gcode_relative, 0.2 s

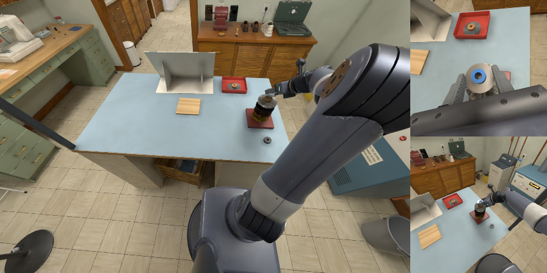R 598 -137 1060, 65 28 -71, 38 -92 -1, 51. Base. Head 4 56. Camera 12 158 1492, 56 4 -83, 7 -100 0

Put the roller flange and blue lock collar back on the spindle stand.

G91 G1 X-0.3 Y-0.3 Z-1.2 A0.0 B0.0 C0.0 S40.7
